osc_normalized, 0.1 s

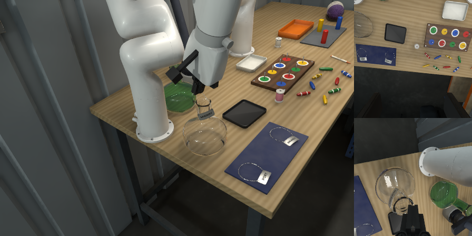R 233 -318 214, -32 10 -94, -90 27 34, 0. L 391 -11 401, 0 0 -100, 0 100 0, 89. Camera 567 -834 584, -50 62 -61, 82 57 -9

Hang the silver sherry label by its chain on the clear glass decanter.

[-0.029, 0.022, -0.027, -0.003, -0.008, 0.000, 1.00, 0.000, 0.000, 0.000, 0.000, 0.000, 0.000, -1.00]
